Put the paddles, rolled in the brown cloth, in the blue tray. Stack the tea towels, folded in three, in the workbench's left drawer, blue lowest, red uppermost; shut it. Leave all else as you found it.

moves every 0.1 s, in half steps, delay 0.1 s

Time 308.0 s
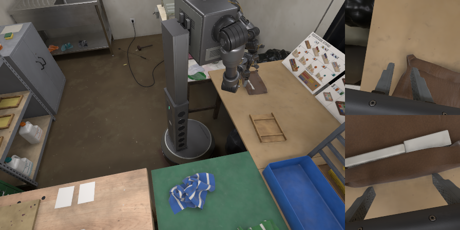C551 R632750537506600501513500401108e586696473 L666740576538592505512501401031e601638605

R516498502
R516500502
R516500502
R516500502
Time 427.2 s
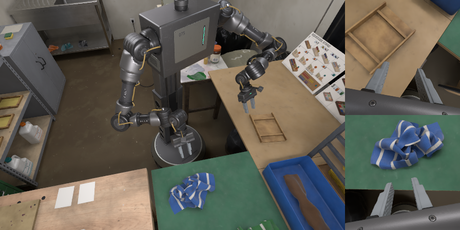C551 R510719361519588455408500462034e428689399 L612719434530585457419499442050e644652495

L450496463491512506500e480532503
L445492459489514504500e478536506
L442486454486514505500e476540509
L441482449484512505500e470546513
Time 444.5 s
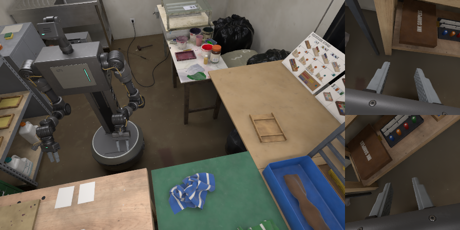C551 R294779385510582444404523516037e278762486 L409771399504581441400499492047e421760499

R532498472493506479500e584494493 L509482495
R525498479494504485500e550494490 L508488499498502500500
Re499500490
R500500500e473504488 L500500500
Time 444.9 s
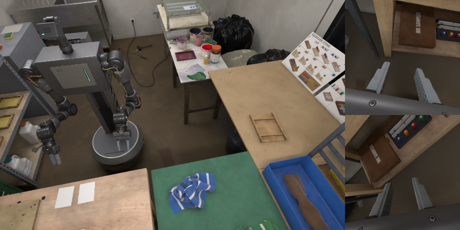C551 R299778381517579441407533518037e287761484 L410769398503580440400499494047e414761499

R502500498498500498504e472502486 L500498498
R518500484496502487500e476500487 L506490497500504500500
R536498468491506477505e487500490 L511480495498506500497
R541498461489508472500e503500494 L511476493496506499500e434500483
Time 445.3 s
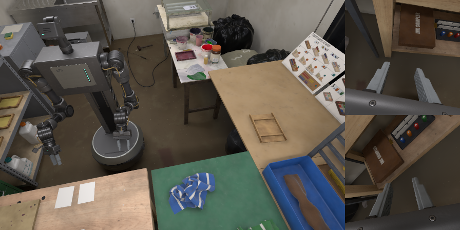C551 R303778377522575438411541518037e282761481 L411766398501580439400499497044e407761498

R541496461488508472507e517500496 L515476494496506499500e438498478
R543494461488506472500 L515476496496506501500e451496473
R543496461488506470500 L515476494496506499500e467496474
R541496463488508470500 L515478494496506499500e475494473
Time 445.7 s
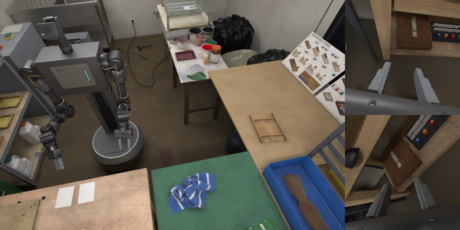C551 R311777370532565431421558518044e285761480 L414761397498578437400499501044e397761494

R539496463488508472500 L515476494496506499497e480494471
R541494463488508472500 L513476496498506500500e486494470
R541494461488508472504e514498488 L515476494496506499500e492494471
R541494463490508472500e498500484 L515476494496506499500
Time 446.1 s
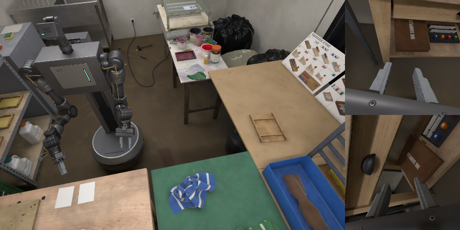C551 R321776360541549423439577516044e292760478 L417756395495576435400499507041e391759485

R537494465490508472506e494500483 L513476494496506499500
R537494463488508472500e506496483 L513476494498506500500e512496473
R539494463488508472500e511496479 L513476494498506500497e514496474
R541494465488506472500e505496476 L515476494496506501500e510496473
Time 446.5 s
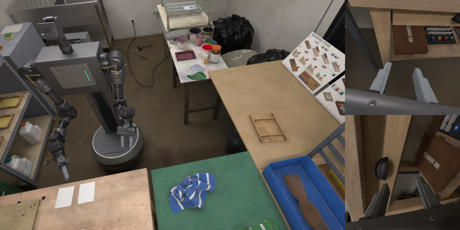C551 R328775353545535418455588513050e292760474 L419751394492574433401499511038e392759481

R537494463488508472500e502496472 L513476496496506501500e506494472
R537494463490508470500e502494468 L513476496496506499500
R537494465490508472504e505494464 L511476493496506499500
R537496465490508472500e509492463 L513474494496506499500
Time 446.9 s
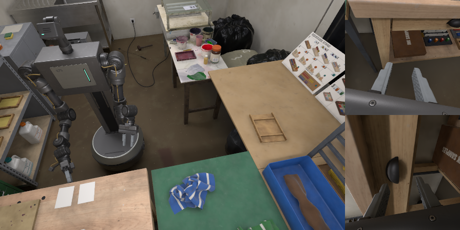C551 R337774345546518413476597507050e293759468 L422746393489572431401499516038e394757475

R535496466489506474500e509490461 L513478496498506500500
R521496479492504483500e494494471 L508486497498504500500
Re474500484
Re463504489
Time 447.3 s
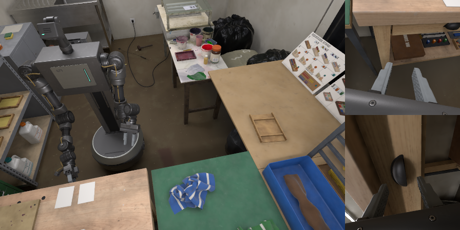C551 R343773339544505411491600501054e293757461 L425742392486571431402500519038e396756470

R500498502e461502487 L498498500500500500497
R511498489497502494500e487496478 L504492499
R525496475492504481500e521486466 L511484495498504502500
R525498475492504481500e528486469 L511484495
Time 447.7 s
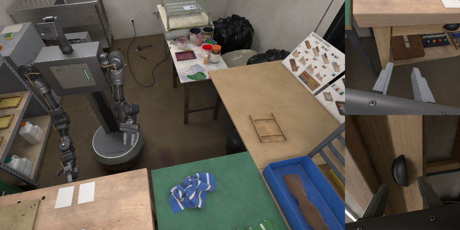C551 R345773337543500410498600498054e289756455 L425740392485570430402500520035e397755467

R511500489e514494486 L504494499498502500500
Re502500498
R500496502 L498498502
hold
